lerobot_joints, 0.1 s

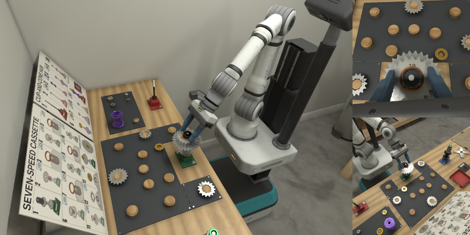R joints -26 -13 131 -24 30 -141, 450 144 145, 59 7 -81, 10 -99 -1, 54. Torso joints 320. Camera 721 701 762, -28 -70 -66, -94 35 3
{"j1.pos": -26.5, "j2.pos": -13.4, "j3.pos": 131.3, "j4.pos": -24.3, "j5.pos": 29.7, "j6.pos": -141.5, "grip.pos": 49, "t1.pos": 320.3}

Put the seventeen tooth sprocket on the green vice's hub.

{"j1.pos": -25.5, "j2.pos": -11.8, "j3.pos": 128.7, "j4.pos": -23.4, "j5.pos": 30.2, "j6.pos": -143.1, "grip.pos": 49, "t1.pos": 320.3}
